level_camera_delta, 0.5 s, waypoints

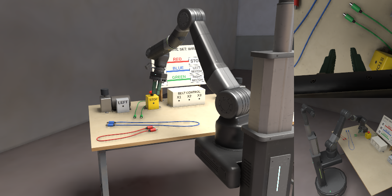R 42 360 1488, -19 97 -14, -60 0 80, 31. Base. Camera 509, -1 26 97, 100 3 0

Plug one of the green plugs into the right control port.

R449513491501441498500 B500500500
